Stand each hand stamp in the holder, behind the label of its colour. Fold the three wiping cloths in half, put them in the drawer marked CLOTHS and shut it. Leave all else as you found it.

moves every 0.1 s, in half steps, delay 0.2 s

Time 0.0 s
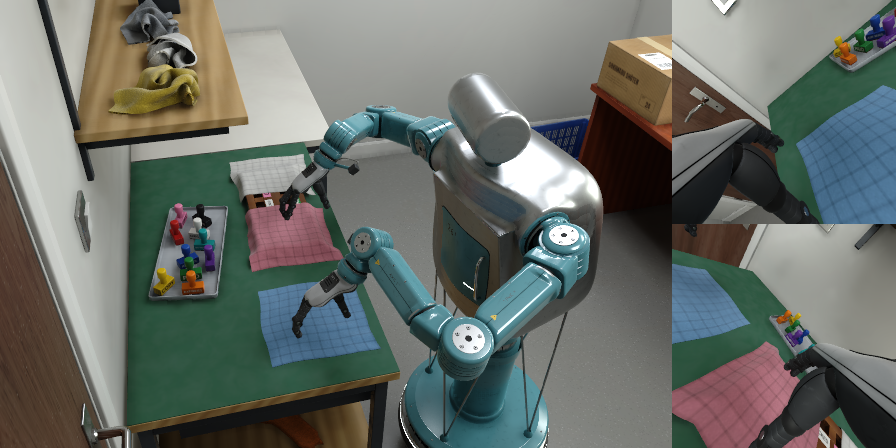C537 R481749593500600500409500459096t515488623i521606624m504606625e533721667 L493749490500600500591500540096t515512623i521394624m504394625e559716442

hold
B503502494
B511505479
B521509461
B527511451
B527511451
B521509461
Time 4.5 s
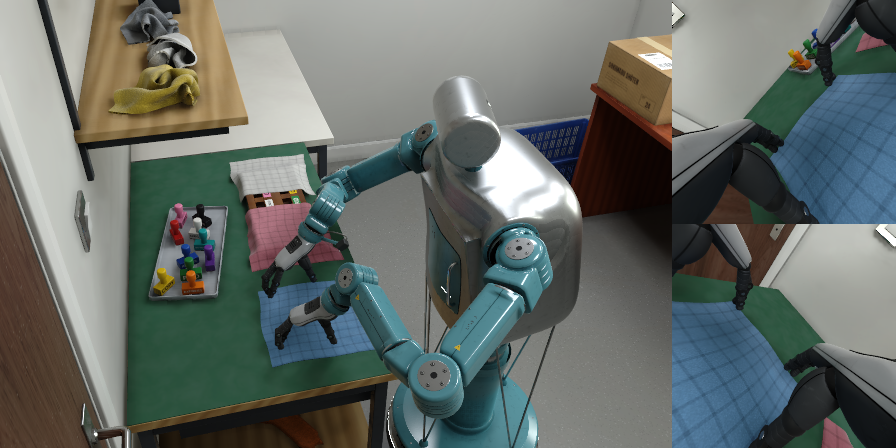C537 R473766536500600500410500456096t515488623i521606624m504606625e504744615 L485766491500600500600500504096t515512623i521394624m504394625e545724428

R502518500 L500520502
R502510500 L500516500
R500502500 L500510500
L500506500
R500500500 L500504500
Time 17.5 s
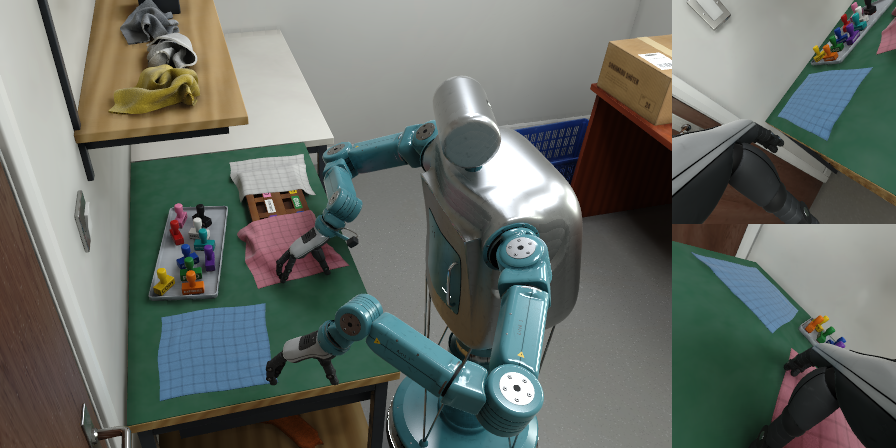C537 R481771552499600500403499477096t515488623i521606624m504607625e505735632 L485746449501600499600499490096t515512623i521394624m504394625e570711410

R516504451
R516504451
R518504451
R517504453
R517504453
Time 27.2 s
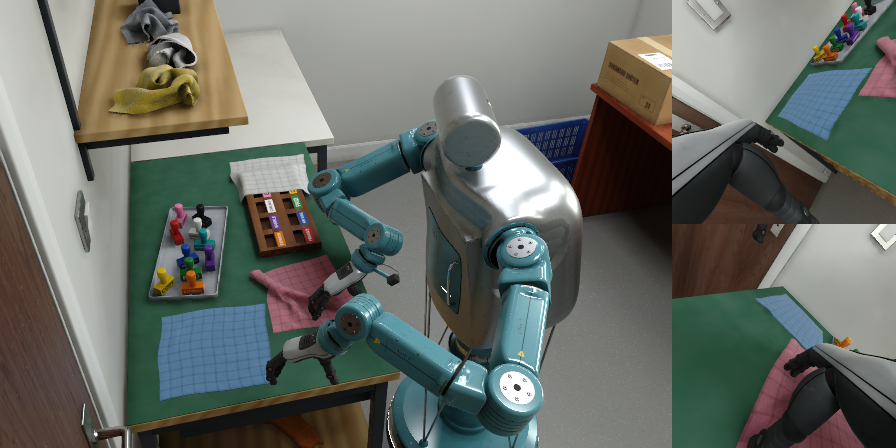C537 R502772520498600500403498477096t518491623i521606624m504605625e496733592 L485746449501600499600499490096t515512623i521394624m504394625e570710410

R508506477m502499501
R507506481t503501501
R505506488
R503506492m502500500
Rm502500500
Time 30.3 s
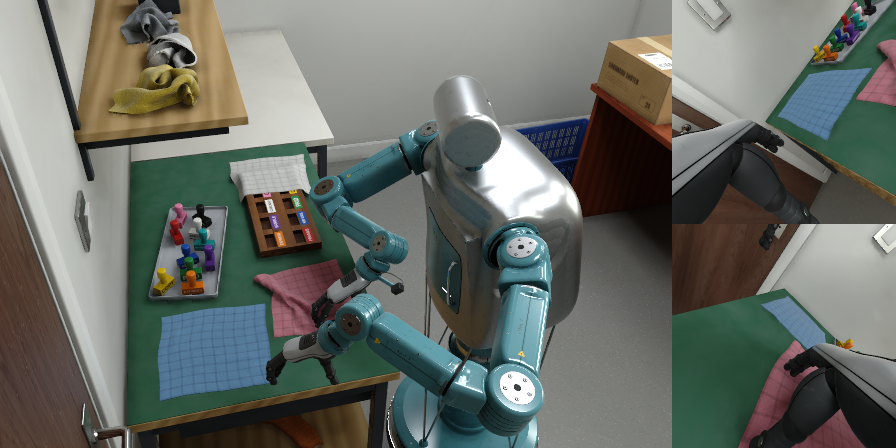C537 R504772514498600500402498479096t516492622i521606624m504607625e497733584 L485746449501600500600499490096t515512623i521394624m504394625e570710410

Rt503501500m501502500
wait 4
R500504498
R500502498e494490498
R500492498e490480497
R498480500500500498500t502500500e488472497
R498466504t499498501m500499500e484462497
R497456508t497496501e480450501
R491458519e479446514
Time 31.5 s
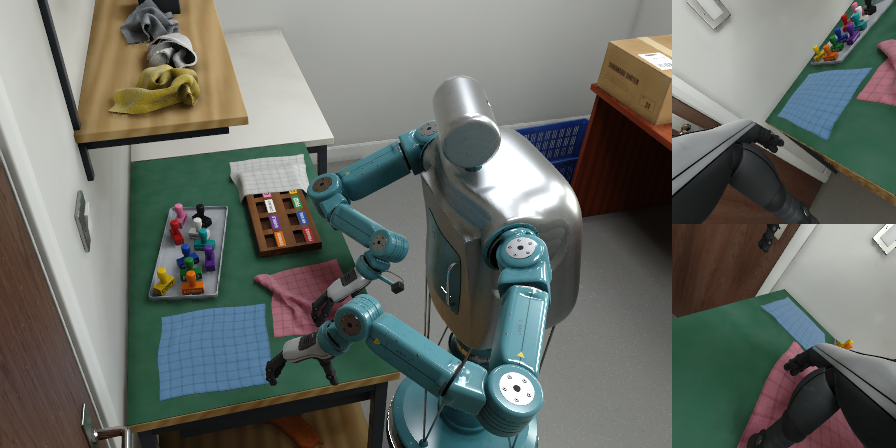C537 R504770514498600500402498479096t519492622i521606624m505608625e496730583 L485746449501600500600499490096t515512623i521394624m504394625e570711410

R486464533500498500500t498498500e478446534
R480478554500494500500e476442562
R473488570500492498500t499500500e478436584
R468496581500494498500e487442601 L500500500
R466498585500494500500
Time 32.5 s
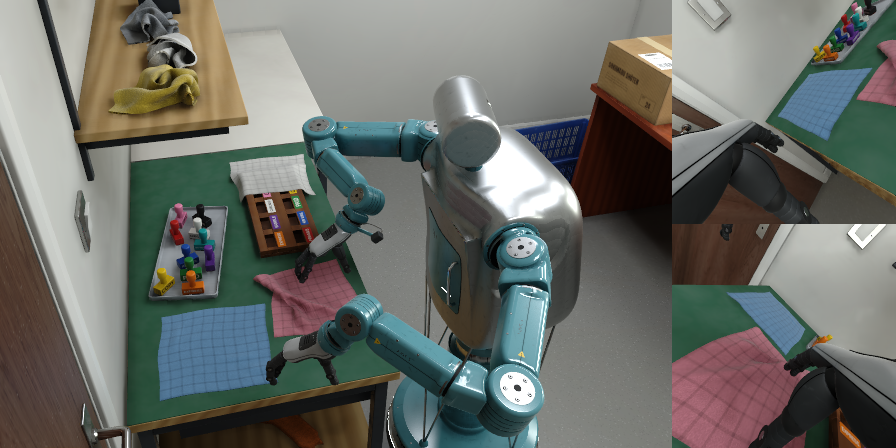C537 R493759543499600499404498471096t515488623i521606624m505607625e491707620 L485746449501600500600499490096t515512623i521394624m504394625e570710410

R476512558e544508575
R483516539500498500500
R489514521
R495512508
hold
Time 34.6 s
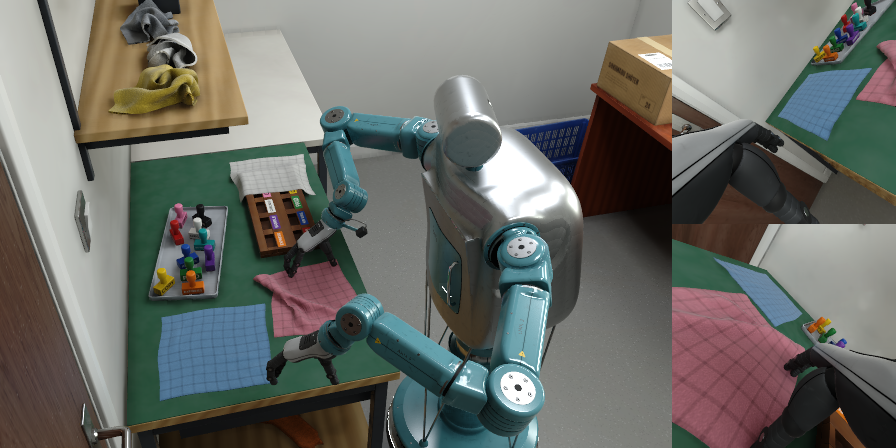C537 R485772560498600499406498466096t514486622i521606624m504606625e502712641 L485746449501600500600499490096t515512623i521394624m504394625e570710410

Rt502502501
R500504500t502502501
hold
Rt502502501
hold
R500506500500500500500t502503501m501500500
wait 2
R502504500
hold
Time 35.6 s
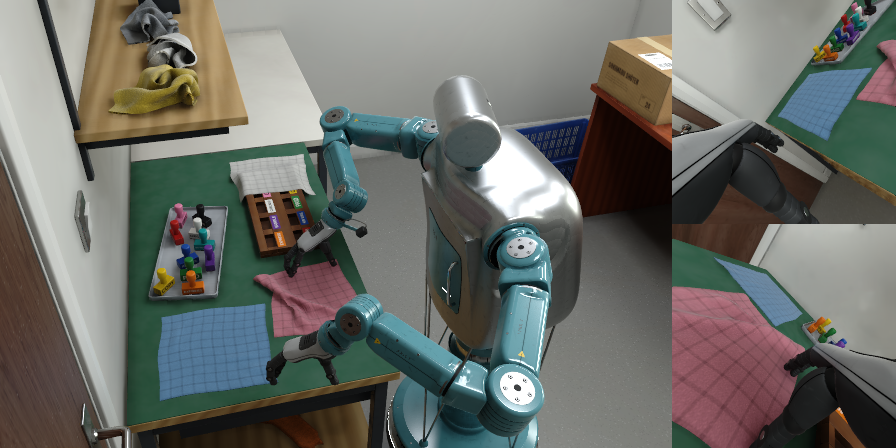C537 R485772560498600499406498466096t515487623i521606624m504606625e502712641 L485746449501600500600499490096t515512623i521394624m504394625e570710410

R504504502m500499500
R508504505500504500500t502504501
R513504509500506500500
R517506509500508500500t502502501m500499501
R519506511500510500500t503499500
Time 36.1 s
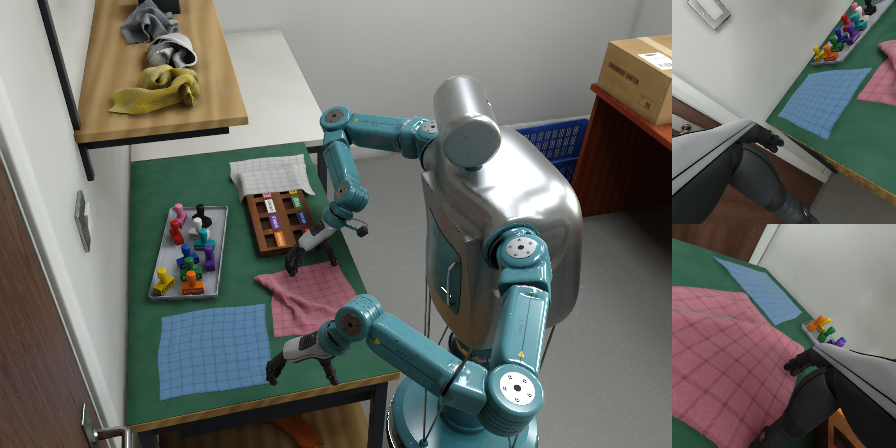C537 R486771561498600500405498468096t515490624i521606624m504607625e502712642 L485746449501600500600499490096t515512623i521394624m504394625e570710410

R521506513500510500500t502496499
R517508511t503491498
R508506505t502492498
Rt501492498m499499500
Rt500494498
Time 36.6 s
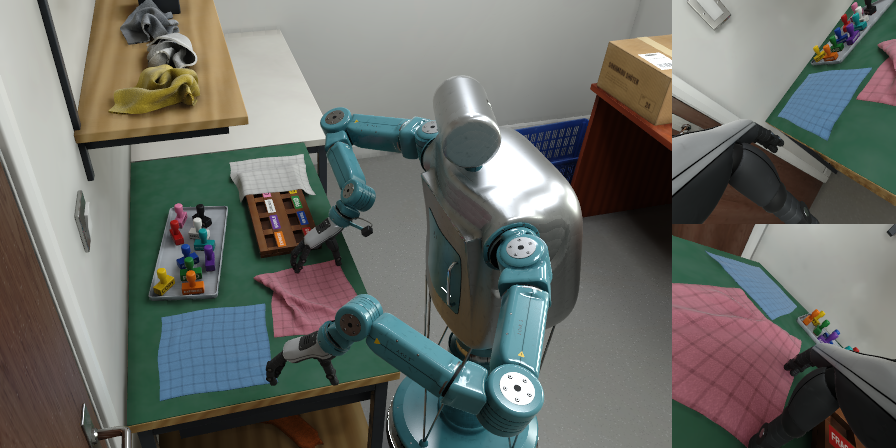C537 R489771563498600499404498474096t517492624i521606624m505607626e503713642 L485746449501600500600499490096t515512623i521394624m504394625e570710410

R504506502t499495498
Rm499498500 L500494500
R502508502e506494500 L500484500e498508506
Rt499497499m499497500e510486499 L500472502e499508512
Rt498498499e512482497 L502468502e499498514
R504506502t498499499e512480497 L502466500e499490514
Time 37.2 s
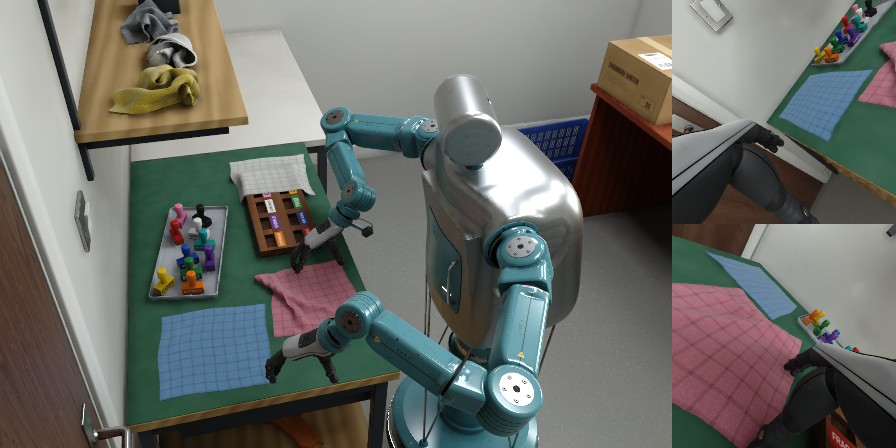C537 R489772563498600499404498474096t517486622i521606624m504607625e503713642 L485743449501600500600499490096t515512623i521394624m504394625e570711410

Re514480497 L500468498e501490514
Rt498500500e512482499 L500470500e499490514
R502504502t498501500m501497501e510484499 L498476500e497494512
Re506488500 L498486500e497502512
Rt498501500 L498494500e495510510
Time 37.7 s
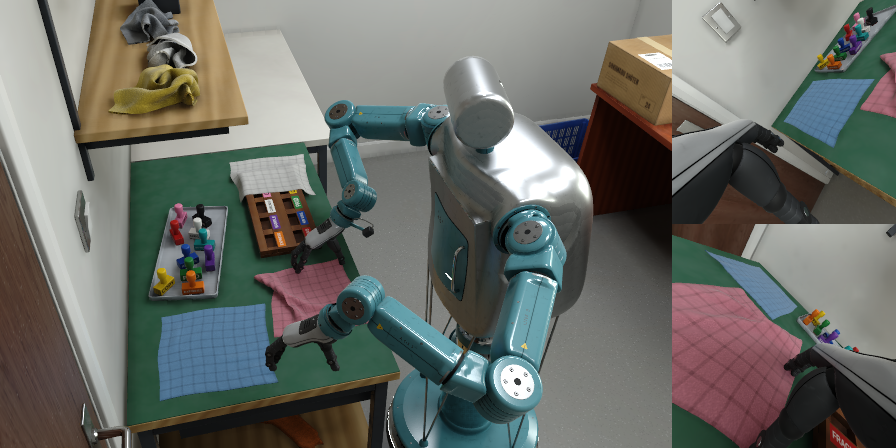C537 R490772563498600500404498474096t516486622i521606624m503607625e506707641 L485734449501600500599499490096t515512623i521394624m504394625e570709414

Rt499503501 Le496510506
Rt499504501m501496501
Rt499505502
Rt499506502
Rt499506502
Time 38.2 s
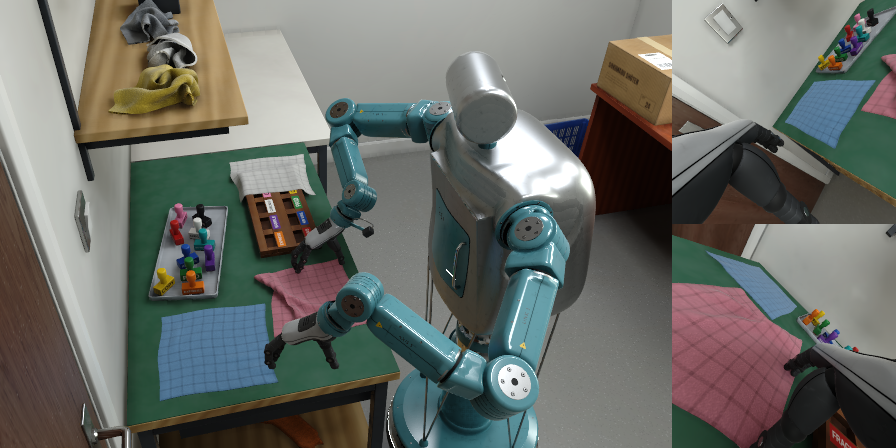C537 R490772563498600500403498474096t515486622i521606624m504607625e507706641 L485733449501600500600499490096t515512623i521394624m504394625e569710416

R506504506500504500500t500506502
R515504511500508500500
R519504513500508500500t500505501
R519506513500508500500
R517508513500508500500t500498499m500501500
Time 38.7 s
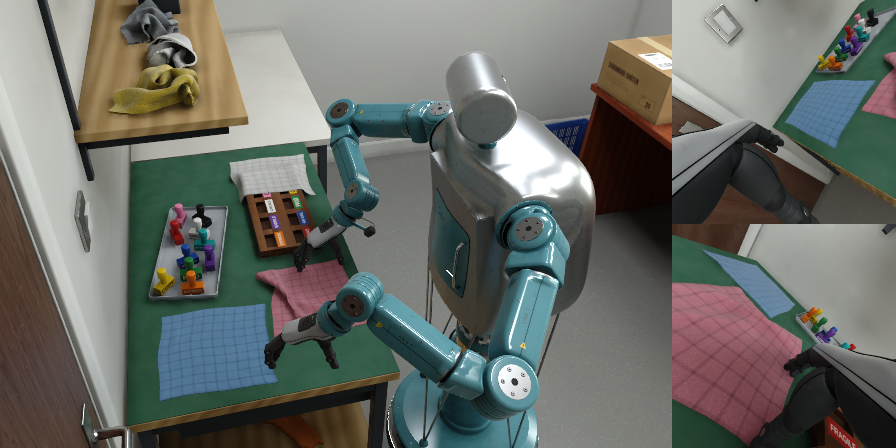C537 R491771564498600499403498477096t515493625i521606624m505604626e507706641 L485733449501600500600499490096t515512623i521394624m504394625e569710416

R513508511t499494498m499502499
R511508507502502500500t499491497m499503499
Rt499493498
R502504502500502500500t500495498
Rt500498499m499499501
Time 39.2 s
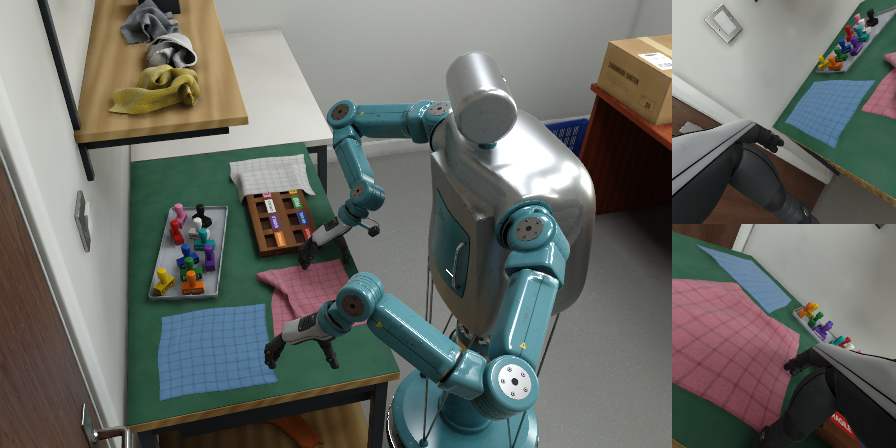C537 R494772566498600500402498482096t515493623i521606624m505607625e508707641 L485733449501600500600499490096t515512623i521394624m504394625e569710416

Rt501501500
Rt501503501m498498501
Rt501500501
hold
Rt501499501m498497501
Rt500498500
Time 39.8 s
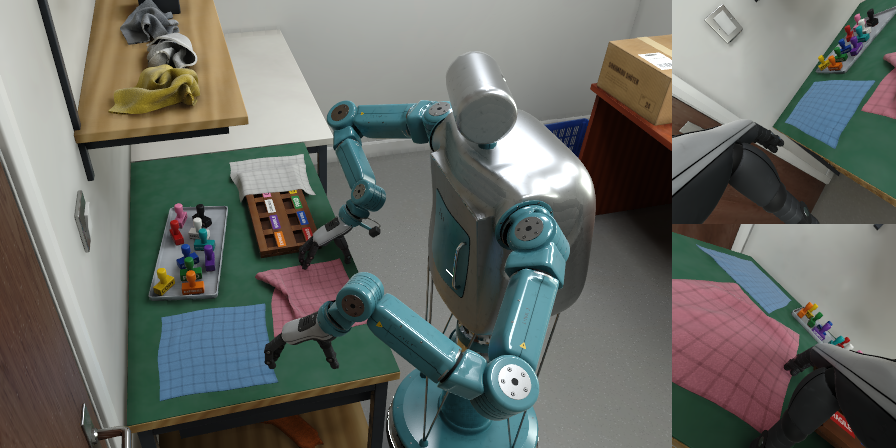C537 R494772565497600499402497482096t515490623i521606624m505608625e508708641 L485733449501600500600499490096t515512623i521394624m504394625e569710416

Rt501498499
hold
R500502504t501498499
R500500504t501498499m499497500
R498494502t500499500
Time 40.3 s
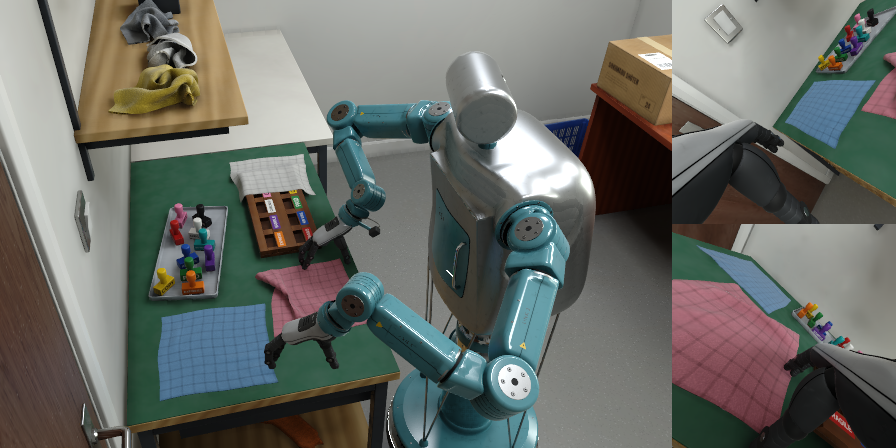C537 R494772565497600499402497482096t515489623i521606624m504607625e508708641 L485733449501600500600499490096t515512623i521394624m504394625e569710416

R496484500
R492468501500500498500
R488458501502498498500m501502500
R478450506
R471446512500496498500
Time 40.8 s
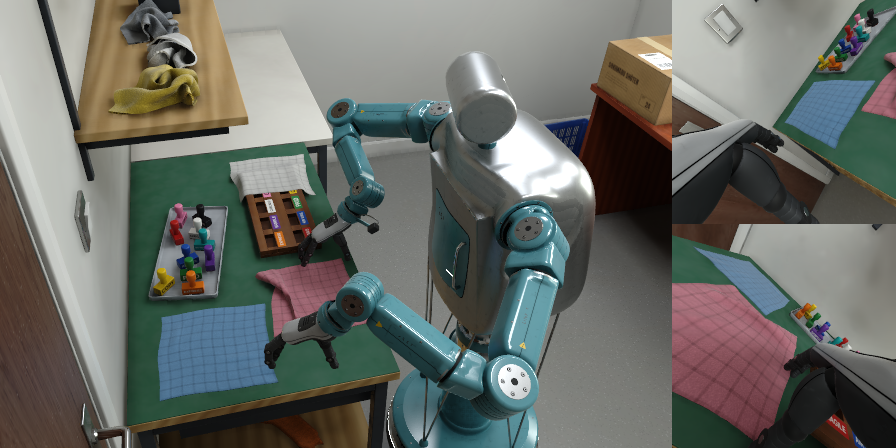C537 R494768566498600499402498482096t516488623i521606624m503604625e508706642 L485733449501600500600499490096t515512623i521394624m504394625e569710416

R463442519
R458440523500496500500
R454442523500496500500
R456446523500496500500
R465456519500496500500
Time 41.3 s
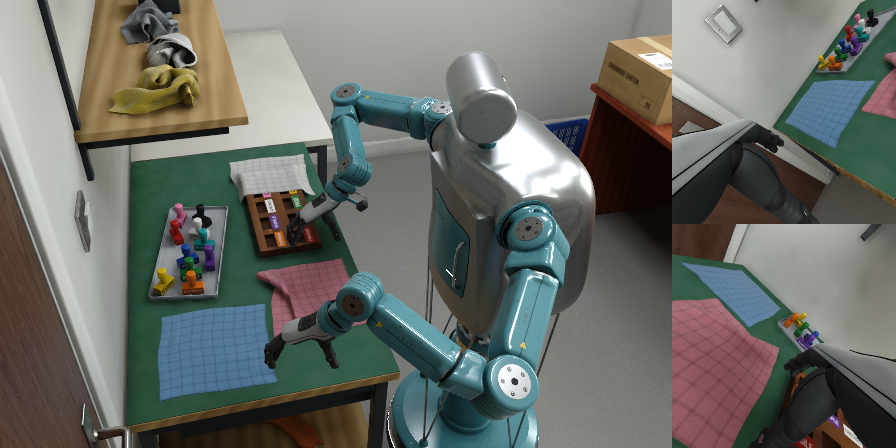C537 R485754569499600500402499479096t516488623i521606624m504606625e510696648 L485733449501600500600499490096t515512623i521394624m504394625e569710416

R475468514
R486484507500498500500
R492494503
hold
hold
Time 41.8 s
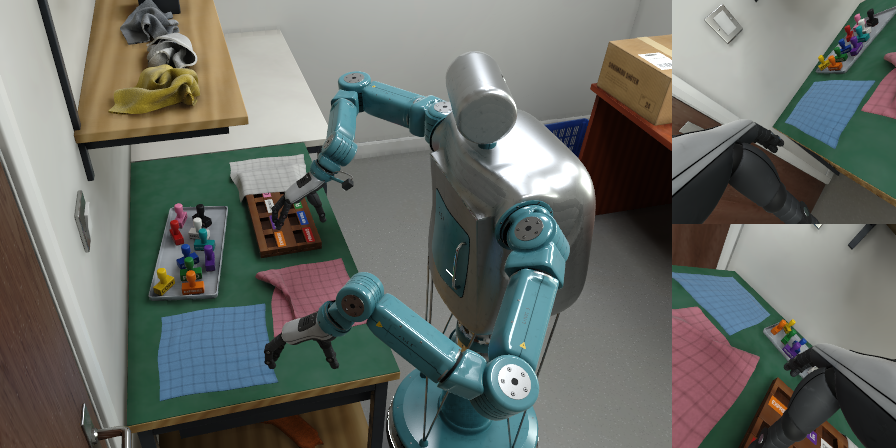C537 R477744574499600500403499476096t516488623i521606624m504606625e514690652 L485733449501600500600499490096t515512623i521394624m504394625e569710416

hold
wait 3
B500497500
B500490500
B501481500
B502471500
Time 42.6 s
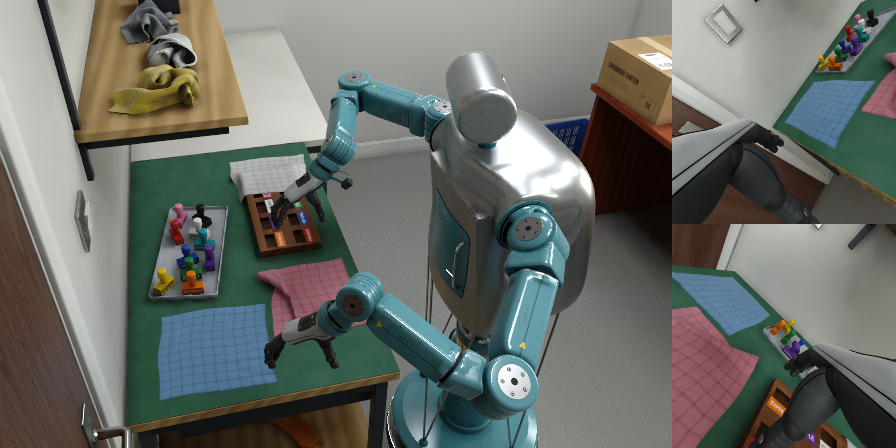C537 R477743574499600500403499476096t516488623i521606624m504606625e514690653 L485733450501600500600499490096t515512623i521394624m504394625e569710417

R498500504 B503462501
B504454501
B504448500
B505442500
B505438501
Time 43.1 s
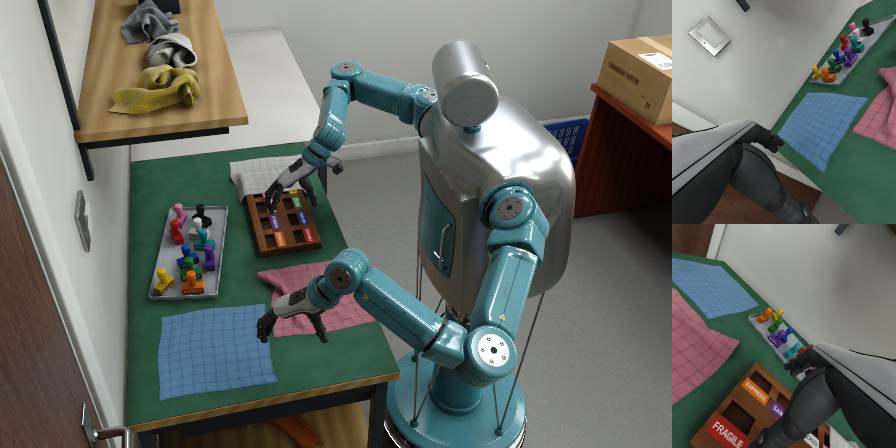C537 R471743593499600500403499476096t516488623i521606624m504606625e508690669 L479733468501600500600499490096t515512623i521394624m504394625e564710433

B505435501
B505433500
B505433500
B505434501
B505437501
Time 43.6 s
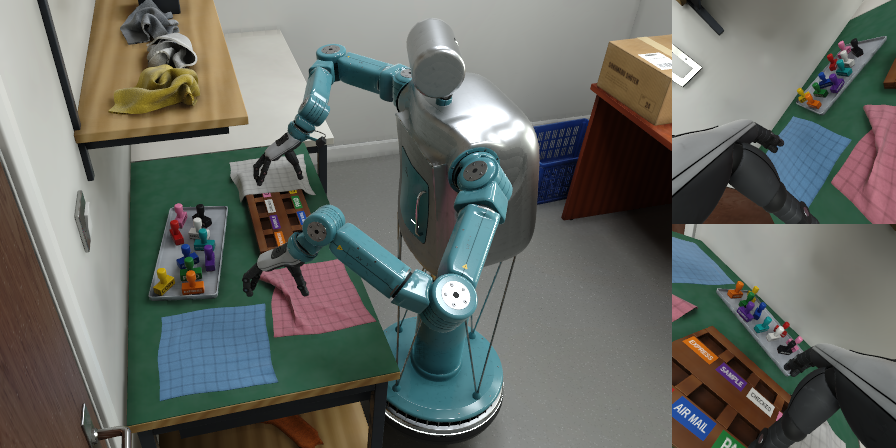C537 R459743627499600500403499476096t516488623i521606624m504606625e497690702 L468733502501600500600499490096t515512623i521394624m504394625e553710466

B505440500
B504445500
B503452501
R502500498 B503460501
B503468500
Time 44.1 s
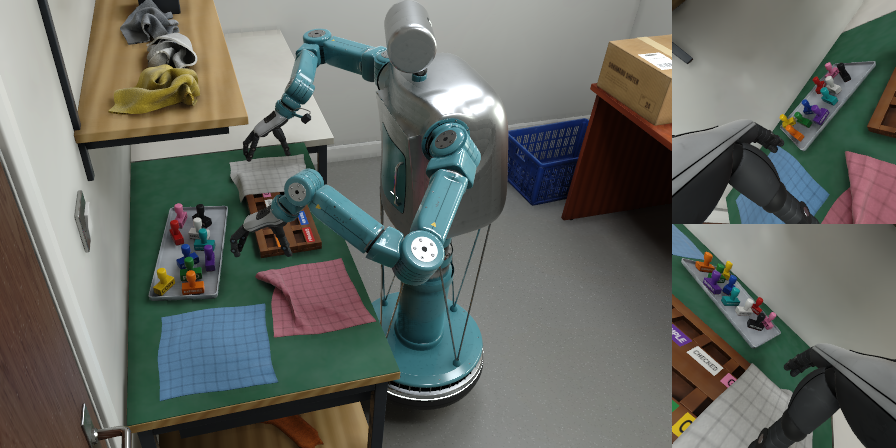C537 R448744658499600500403499475096t516488623i521606624m504606625e486690735 L457733534501600499600499491096t515512623i521394624m504394625e543710498

B502476500
B501486500
B500495500
hold
hold
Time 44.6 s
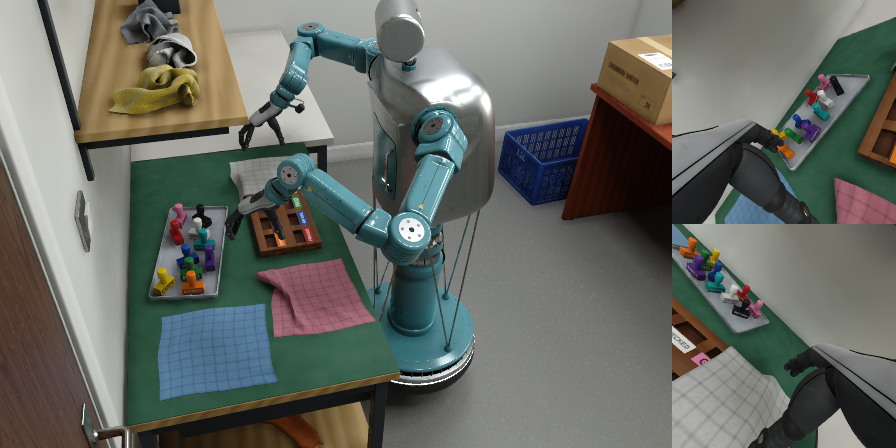C537 R444744671499600499403499475096t516488623i521606624m504606625e481690750 L453733547501600499600499491096t515512623i521394624m504394625e538710514

hold
hold
hold
hold
hold
hold
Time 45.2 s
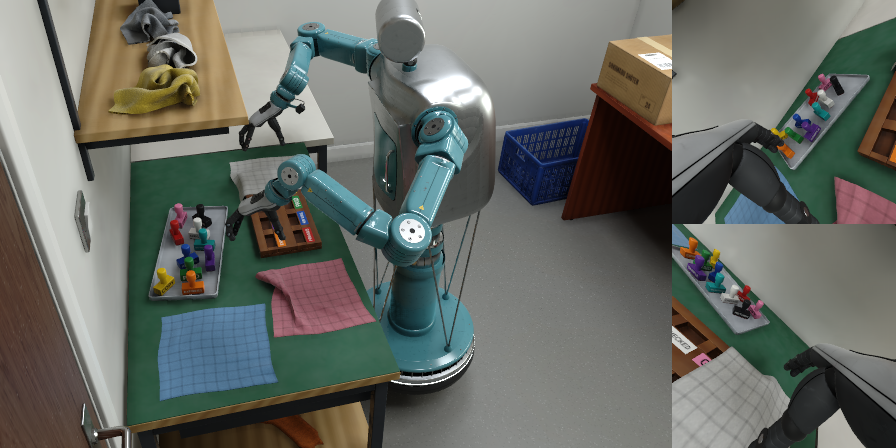C537 R444744671499600500403499475096t516488623i521606624m504606625e481690750 L453733546501600500600499491096t515512623i521394624m504394625e538710514

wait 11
R500510500e500524500 L500510500e496516502
R500526500e498556500 L498528500e492540505
R498544500500500498500e496580500 L498544500500500498500e490560505
R498550500e496584500 L498550498e490564503
R500546500e496580498 L500546500e492562501
R500534500e494570498 L502534500e490556499
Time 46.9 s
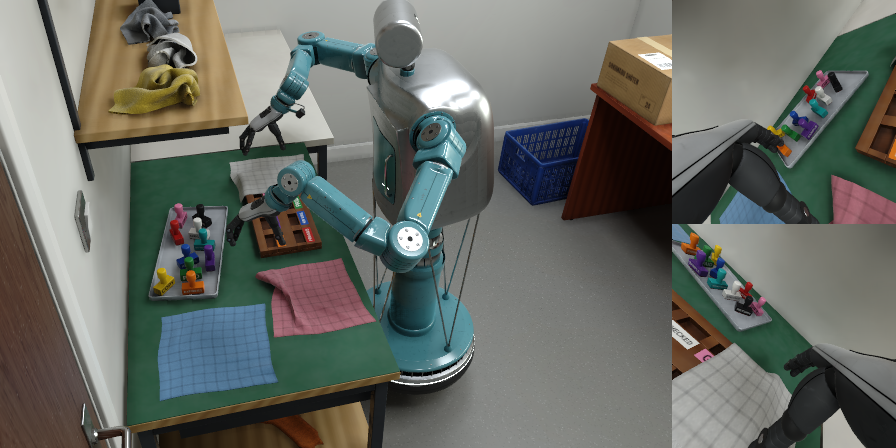C537 R444749671500600500403500475096t516488623i521606624m504606625e481700750 L453739546501600500600499491096t515512623i521394624m504394625e537718514

R500516500500500502500e496552498 L502514500500500502500e492538501
Re500526498
R502498500
hold
hold
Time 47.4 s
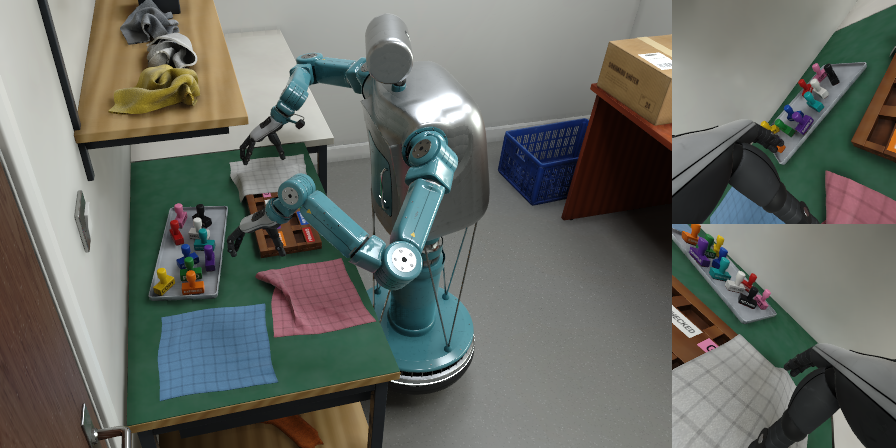C537 R444756671499600500403499475096t516488623i521606624m504606625e480716750 L453746546500600500600500491096t515512623i521394624m504394625e535729514

hold
hold
hold
R500500500 L500500500
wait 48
R500500502
R500500506
R499504520
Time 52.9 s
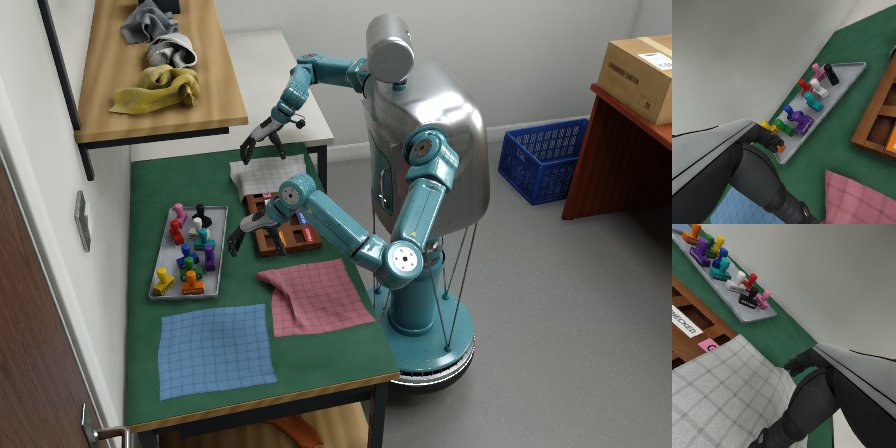C537 R444756671499600500403499475096t516488623i521606624m504606625e480716750 L453746546501600500600499491096t515512623i521394624m504394625e535729514

R498506534
R500510556
R499512570
R500516576500500502500
R499520570
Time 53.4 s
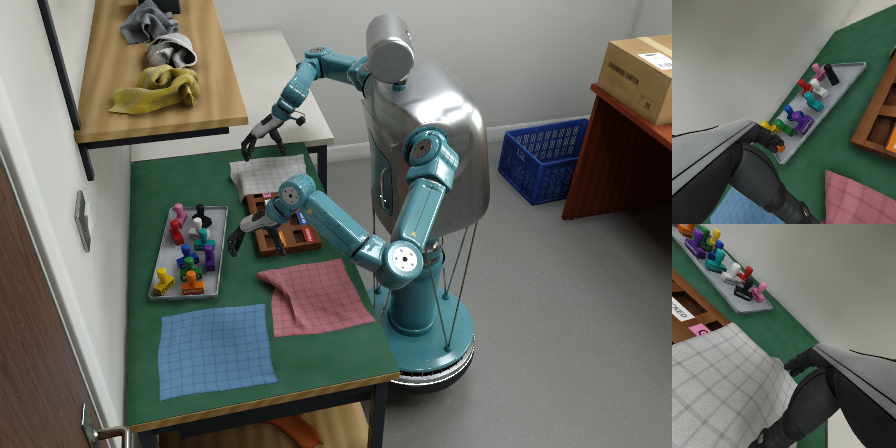C537 R444758680499600500403499475096t516488623i521606624m504606625e486713756 L453746546501600500600499491096t515512623i521394624m504394625e535729514

R500524554
R499530538
R500534522500502500500
R499534514
R500528506
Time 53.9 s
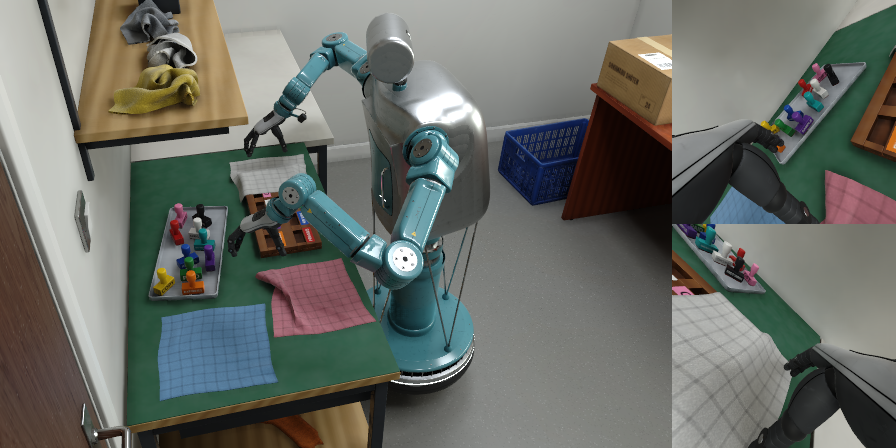C537 R444764695498600500403499475096t516488623i521606624m504606625e501705765 L453746546501600500600499491096t515512623i521394624m504394625e535729514

R500520504
R500512502
hold
hold
hold
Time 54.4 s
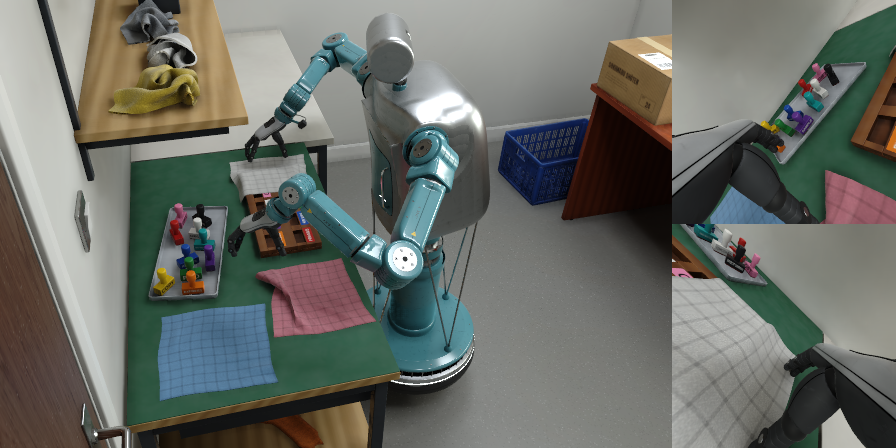C537 R444770696498600500403498476096t516488623i521606624m504606625e502705766 L453746546501600500600499491096t515512623i521394624m504394625e535729514

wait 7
R500502500
R500506500
R500508500
R500508500498500500500
R500508500
R500506500
